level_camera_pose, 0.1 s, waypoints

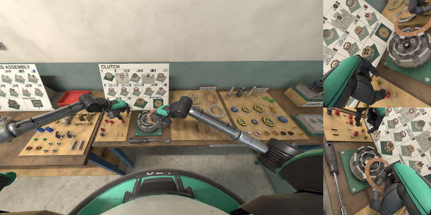R 10 503 300, 6 100 -5, -65 8 76, 6, tips 18 31 107, 18 60 109, 7 45 63, -10 43 55, -22 42 50. L -214 517 355, 0 100 -1, -56 -1 -83, 20, tips 15 -22 125, 15 -71 126, 6 -43 74, -10 -40 66, -22 -39 60. Base. Head -3 51. Camera 595, 0 78 62, 100 0 0
R503626325506600495435508576006t500500500i500500500m500500500r500500500l500500500 L446629339500600499444499417020t500500500i500500500m500500500r500500500l500500500 B500500500 E500500

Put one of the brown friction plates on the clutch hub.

R495626326507600494431509572000t500504497i501493496l501499500 Lr500500499 E500499
